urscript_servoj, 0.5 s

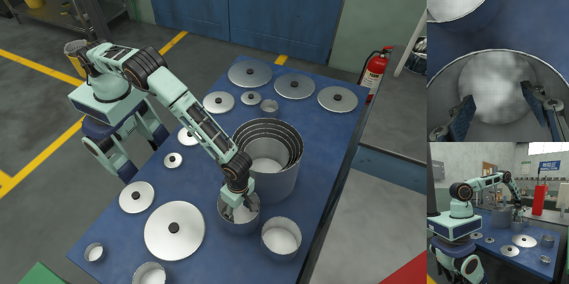R joints 15 66 8 66 -10 48 6, 644 -124 48, 0 -1 -100, -21 -98 1, 74. Torso joints 408. Base. Camera 866 -507 971, -39 51 -77, 85 51 -9
servoj([0.2690, 1.1576, 0.1323, 1.1548, -0.1719, 0.8344, 0.1085])
rq_move(118)
set_torso([0.408])
set_base([0.000, 0.000, 0.0000])

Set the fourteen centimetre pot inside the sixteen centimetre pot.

servoj([0.2678, 1.1723, 0.1308, 1.1474, -0.1722, 0.8271, 0.1084])
rq_move(79)
